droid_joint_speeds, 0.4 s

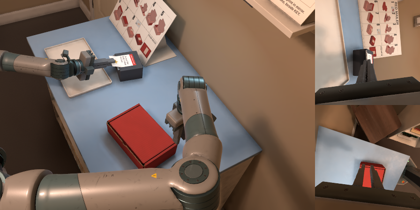R joints 107 45 -113 97 -80 77 -38, 632 -293 963, 0 0 -100, -100 5 0, 20. L joints 33 43 -55 107 -13 -50 160, 743 247 845, 94 -7 -32, 32 -4 95, 2. Torso joints 694. Base. Camera 106 -643 1900, 47 42 -78, 74 -67 8

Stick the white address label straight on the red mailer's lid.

[0.00, 0.01, 0.00, 0.01, 0.00, 0.00, 0.01, 0.84, -0.02, 0.00, 0.24, 0.22, 0.25, -0.18, -0.30, 1.00, 0.001, 0.000, 0.000, 0.000]
